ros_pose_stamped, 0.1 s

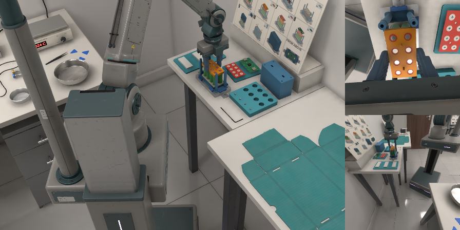R 441 -294 890, 0 -1 -100, 51 -86 0, 46. Base. Camera -835 -232 1899, 71 6 -70, 2 -100 -6
pose: {position: {x: 0.4410, y: -0.2937, z: 0.8899}, orientation: {x: 0.965, y: 0.262, z: -0.002, w: 0.003}}
gripper: {position: 0.0455}
base: {forward: 0.0000, left: 0.0000, turn_left: 0.000}

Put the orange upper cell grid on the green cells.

pose: {position: {x: 0.4408, y: -0.2936, z: 0.8897}, orientation: {x: 0.965, y: 0.262, z: -0.003, w: 0.002}}
gripper: {position: 0.0605}
